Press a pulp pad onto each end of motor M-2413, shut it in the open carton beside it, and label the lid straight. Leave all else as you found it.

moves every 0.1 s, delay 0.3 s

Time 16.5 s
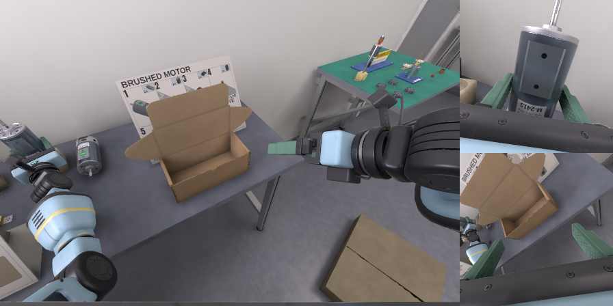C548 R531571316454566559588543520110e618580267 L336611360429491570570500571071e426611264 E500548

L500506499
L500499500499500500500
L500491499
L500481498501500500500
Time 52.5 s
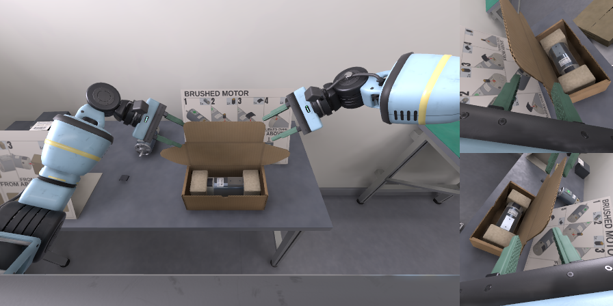C548 R524588355421561507461442571052e609529291 L467601356579562506459558430052e403592283 E500548

R498517463500500500500
R499527466 L501503502
R499535475e505512498 L501508503
R499542487 L500516503
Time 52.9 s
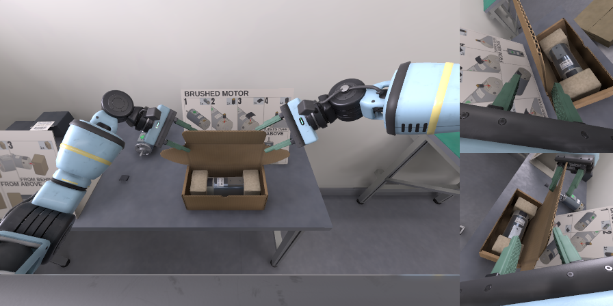C548 R521590345421561508462441571053e612528289 L470604356578562505459558429053e405593283 E500548

R500543498 L499517503
R500540507 L499515502
R504522508 L496504501
R511498500 L486491500
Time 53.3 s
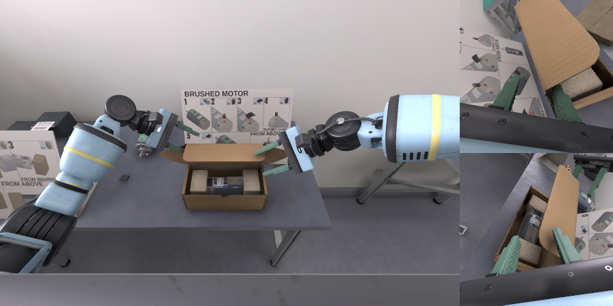C547 R520605336421561508462441571052e615534287 L470609357578562506459558429052e405594283 E500548

R518478496 L477481499
R523470500 L472476500
R525469511e510481488 L473475503
R526470524 L476475509
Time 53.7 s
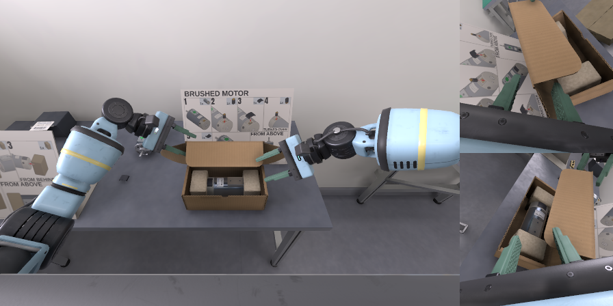C548 R524610337421561508461441571052e615540287 L466608356578562506460558430052e404595281 E500548

R521474535500500500523 L482478514500500500524
R513483544 L490485518
R506488550500500500540 L497488522500500500536
R503491553500500500530e467506528 L500490525
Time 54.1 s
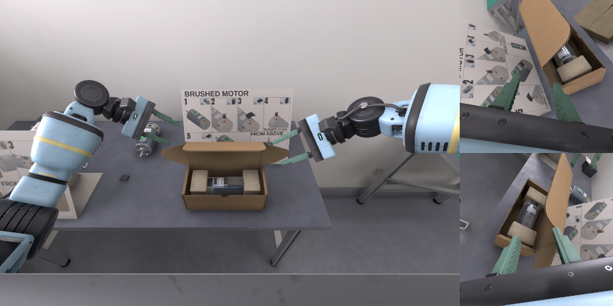C548 R535597344421561508461441571052e620533282 L455598359578562506460558430054e399589283 E500548

R502496549500500500528 L501495523500500500521
R502505539 L500505518
R501518526 L500517512
R501533511 L501532504
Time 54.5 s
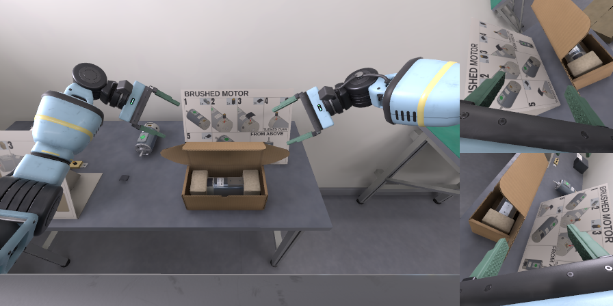C548 R538591367421561507461442571110e606536293 L454592369579561506460558429110e404579292 E500548

R500538497 L500538496
R501531488 L499532488
R500518480e516500491 L499518480
R498508471e522491487 L501508472
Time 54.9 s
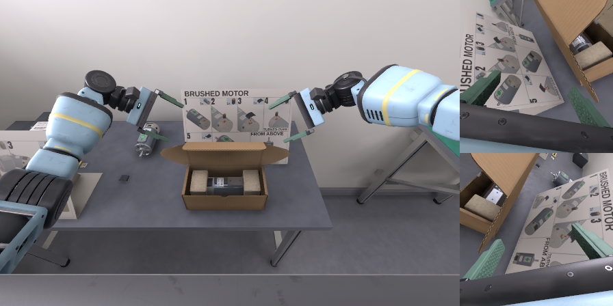C548 R538603373421561507461442571110e599546298 L454604371579562505459558429110e407581292 E500548

R495501468 L505502468
R490499468 L510500468
R484499472 L516500471
R478499477 L522500477e495511487
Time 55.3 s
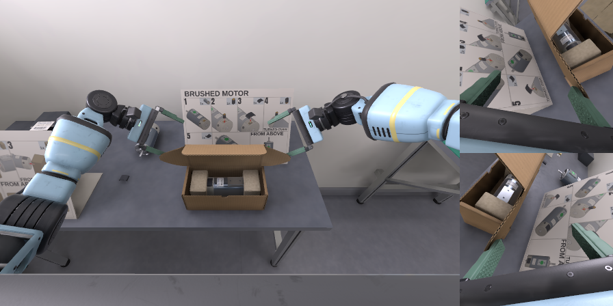C548 R537608364422561508461441571110e605545294 L454609363578562506460558430110e402589286 E500548

R475500484499500500494 L524501484499500500493
R476501492 L523502492
R482503499499500500477 L518503499500501499471
R492506503 L509505503
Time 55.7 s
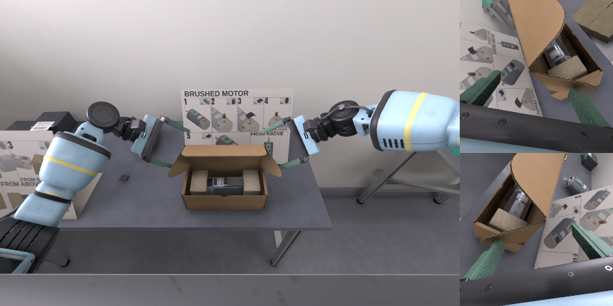C548 R530608353422561508461441571109e611542290 L462609351578562507460559430110e398596277 E500548

R499507505500500500468 L501507505500500500468
R502507504 L498507505
R502506503500500500485 L499506503500499500486
R500504501 L500504501
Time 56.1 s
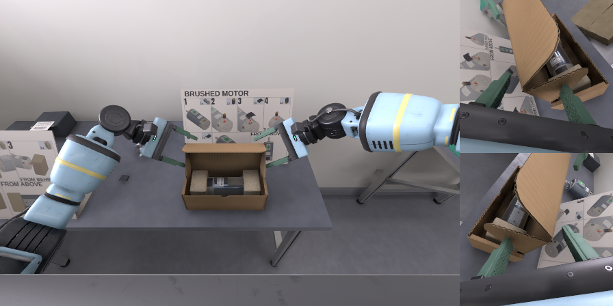C548 R524610353422562508461442571074e608542293 L468611351579562506459559430074e401597277 E500548

R499502496e501498499 L500502496
R499501490e505495497 L500501490
R499500484e508495494 L500501485
R500501481e510496493 L500502481
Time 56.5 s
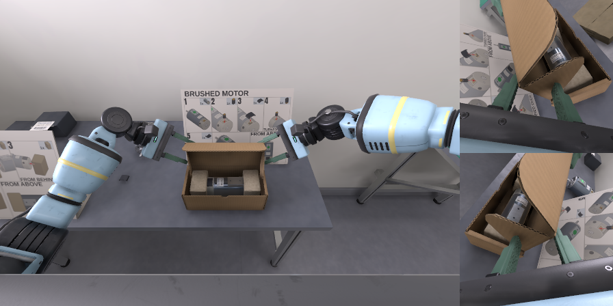C548 R524612353422562507461442571052e607543293 L467613351578562506459558430053e401598277 E500548

R501501480e511497492 L499501481
R503504479e511499492 L497505481
R505504481e511499491 L495504483
R506505484e510501492 L494505485
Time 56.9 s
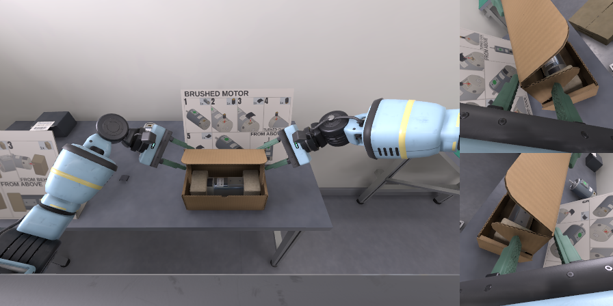C548 R524612347422562508461442571052e610542291 L467614345578562507460559430053e399600273 E500548

R506506488e508502494 L495504489
R504504493e504501497
Re502500498 L499501499
hold
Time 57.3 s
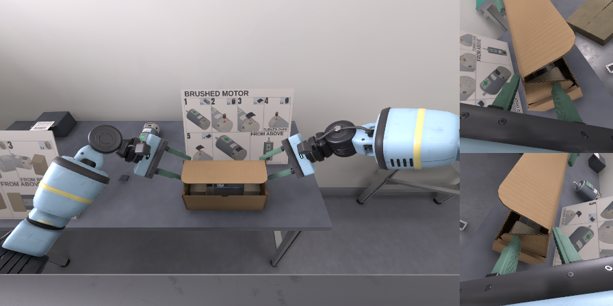C548 R526614340422562508461442571052e615541288 L465616338578562507460559430053e394602266 E500548

R501501499
hold
hold
L499501500
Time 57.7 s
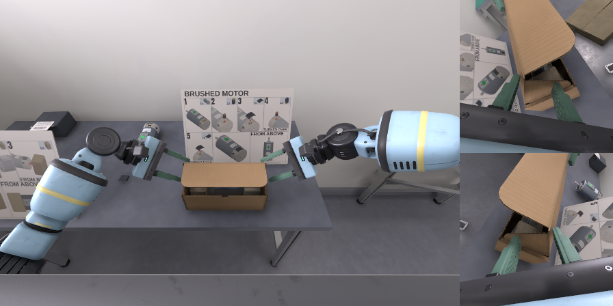C548 R527614339422562508461442571052e616542287 L464616337578562507460558430053e394603265 E500548

hold
R501501499500500500500 L499501500
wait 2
R502498499
R507485499
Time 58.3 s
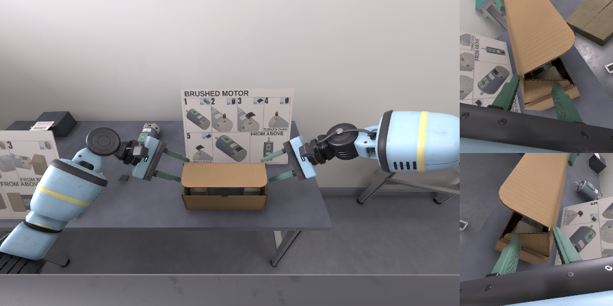C548 R527614339422562508461442571052e616542287 L464617337578562506460559430053e394603265 E500548

R511470499 L500500500
R508460500500501500500e507472490
R501461499499503501492 L500501499500501500508
R493475496497509502500 L501502497
